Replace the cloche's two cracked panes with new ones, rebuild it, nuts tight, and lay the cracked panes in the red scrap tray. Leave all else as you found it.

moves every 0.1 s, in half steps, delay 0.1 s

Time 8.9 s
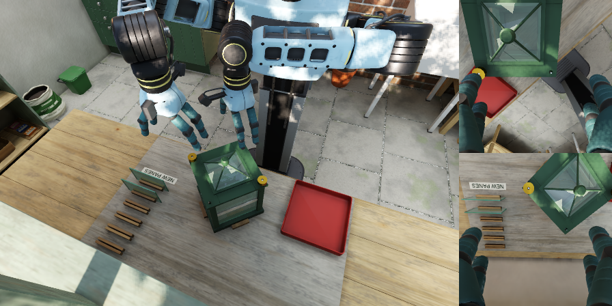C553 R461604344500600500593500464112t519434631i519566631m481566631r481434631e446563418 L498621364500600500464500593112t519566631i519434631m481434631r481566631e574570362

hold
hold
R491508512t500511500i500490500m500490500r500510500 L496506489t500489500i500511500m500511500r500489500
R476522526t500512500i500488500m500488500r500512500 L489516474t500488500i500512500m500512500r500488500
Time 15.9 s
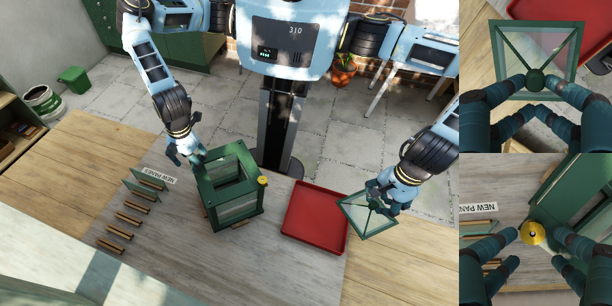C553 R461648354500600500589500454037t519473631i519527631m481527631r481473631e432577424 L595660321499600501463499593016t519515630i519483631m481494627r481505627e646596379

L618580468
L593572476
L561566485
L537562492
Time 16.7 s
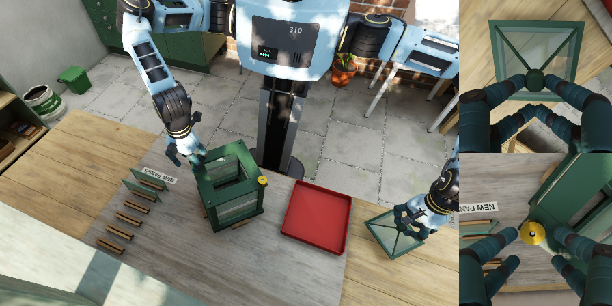C553 R461648354500600500589500454037t519473631i519527631m481527631r481473631e432577424 L616682315500600501463499593016t519515630i519483631m481494627r481505627e646600380

L499534503
L498518504
hold
hold
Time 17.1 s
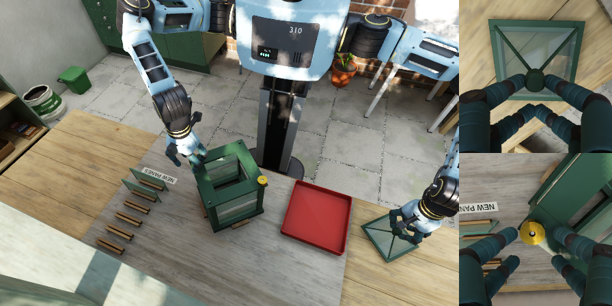C553 R461648354500600500589500454037t519473631i519527631m481527631r481473631e432576424 L616688315500600501463500593016t519515630i519483631m481494627r481505627e645601379

hold
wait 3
R496500505
hold
hold
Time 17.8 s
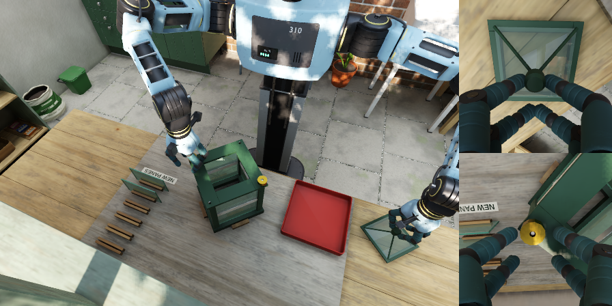C553 R461648354500600500589500454037t519473631i519527631m481527631r481473631e432577424 L616688315500600500463500593016t519515630i519483631m481494627r481505627e645601379

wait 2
Lt500488495i500520491m500509495r500491495
Lt500496498i500508497m500504498r500497498
L499494503t500501500i500499500m500499500r500501500
L499488503t500503500i500497500m500497500r500503500
L499472503t500504500i500495500m500495500r500504500
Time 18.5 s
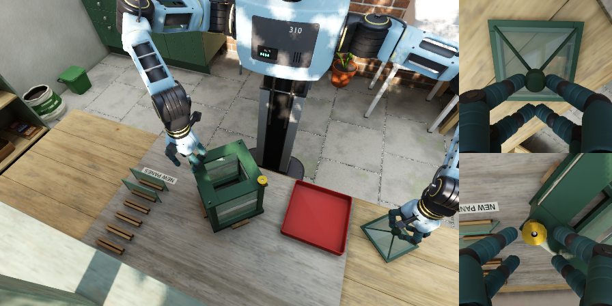C553 R461648354500600500589500454037t519473631i519527631m481527631r481473631e432577424 L616688315500600500463500593020t519518630i519481631m481492627r481507627e646601379

L497456502t500511500i500489500m500485502r500515502
L493438504500504500500i500492500m500484503r500516503
L485426506500508500500t500506501m500486503r500515503
Re501504497 L467418510500514500500m500491502e505480504
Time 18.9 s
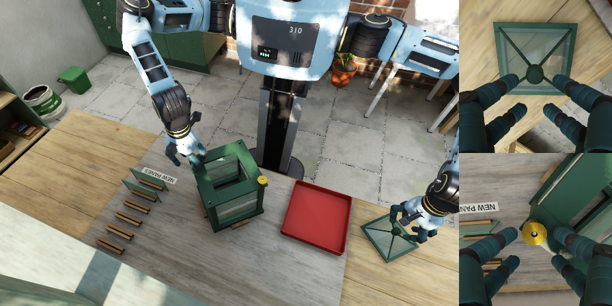C553 R461648354500600500589500454037t519473631i519527631m481527631r481473631e432577424 L616680315500600500464500593038t519527631i519473631m481478630r481521630e647600381

L445418514500522500500r500505501
L412420519500534500500r500503501
L382424525500548500500
L359426532500558500500m500499500
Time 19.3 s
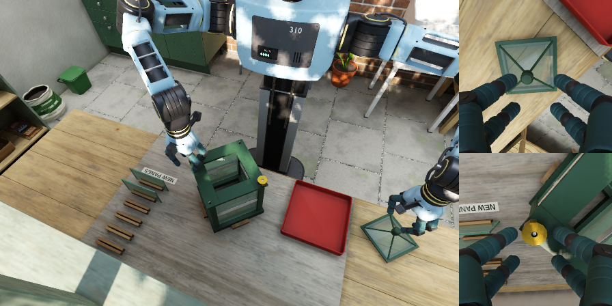C553 R461648354500600500589500454037t519473631i519527631m481527631r481473631e432577424 L605668317500600500479500598039t519527631i519473631m481474631r481526631e646597380

L345430536502564499500r500501500
L338430537500566500500
L336432536500568500500e423466436
L335432539501568502500e411460436
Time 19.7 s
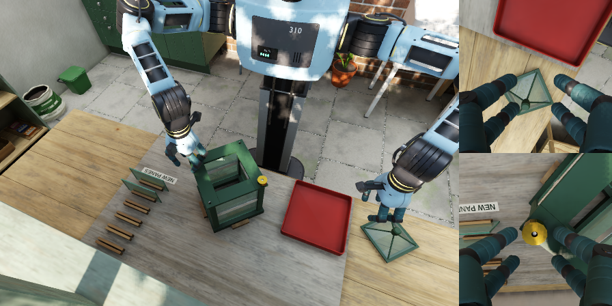C553 R461648354500600500589500454037t519473631i519527631m481527631r481473631e432577424 L581658321500600500513500599039t519527631i519473631m481473631r481527631e638593371

L335432539501568502500
L335432539501568502500
L334432537501568502500
L334432537500568500500
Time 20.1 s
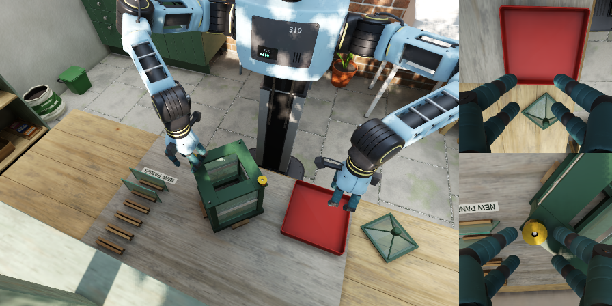C553 R461648354500600500589500454037t519473631i519527631m481527631r481473631e432577424 L556647326500600500547500588039t519527631i519473631m481473631r481527631e623587362

L334432537501568502500e365464463
L338434537501566502500
R499498503 L346438537499564503500
L366458532499556503500
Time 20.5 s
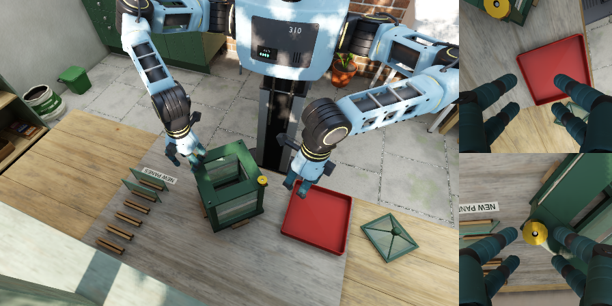C553 R460648354500600500589500454037t519473631i519527631m481527631r481473631e432577424 L531637330500600501574499567039t519527631i519473631m481473631r481527631e603582356

L391482527499546503500
L426516520499532503500
L456544512
L481560507
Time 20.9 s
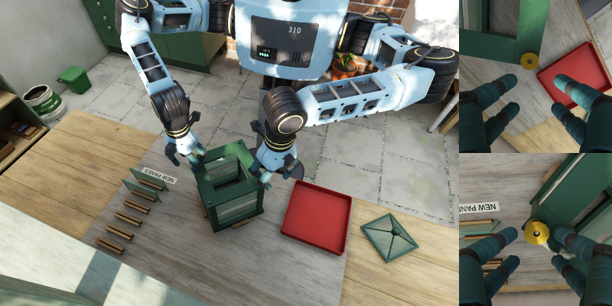C553 R460648354500600500589500454037t519473631i519527631m481527631r481473631e432577424 L516637333500600500587500550039t519527631i519473631m481473631r481527631e590582355

L495566503
L501556502500502500500
L501544502
L501526502
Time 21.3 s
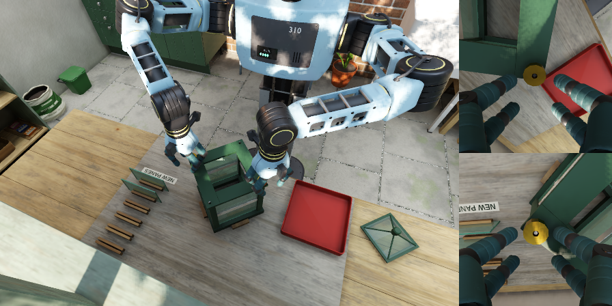C553 R460648354500600500589500454037t519473631i519527631m481527631r481473631e432577424 L515646333500600500587500549039t519527631i519473631m481473631r481527631e589586355

hold
hold
hold
hold
